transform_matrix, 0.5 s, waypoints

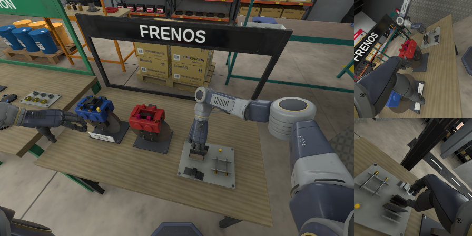R 470 -105 137, 0 0 -100, -97 23 0, 15, tips 15 32 125, 24 62 126, 6 61 125, -10 40 66, -21 39 59. L 438 414 275, 11 -13 -99, -35 92 -16, 96, tips 15 12 123, 21 -106 124, 4 -106 125, -13 -107 122, -28 -104 102. Base. Head 0 49. Camera 113 2 743, 66 0 -75, 0 -100 0
right matrix: -0.226 -0.974 -0.004 0.470 -0.974 0.226 -0.002 -0.105 0.003 0.003 -1.000 0.137; gripper: 0.015; thumb: 0.015 0.032 0.125; index: 0.024 0.062 0.126; middle: 0.006 0.061 0.125; ring: -0.010 0.040 0.066; little: -0.021 0.039 0.059
left matrix: -0.932 -0.347 0.108 0.438 -0.359 0.924 -0.130 0.414 -0.055 -0.160 -0.986 0.275; gripper: 0.096; thumb: 0.015 0.012 0.123; index: 0.021 -0.106 0.124; middle: 0.004 -0.106 0.125; ring: -0.013 -0.107 0.122; little: -0.028 -0.104 0.102
base: 0.000 0.000 0.000
head: 0.001 0.850

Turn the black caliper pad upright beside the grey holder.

right matrix: -0.226 -0.974 -0.002 0.470 -0.974 0.226 -0.002 -0.105 0.002 0.001 -1.000 0.119
left matrix: -0.931 -0.348 0.108 0.438 -0.360 0.924 -0.129 0.414 -0.055 -0.159 -0.986 0.276
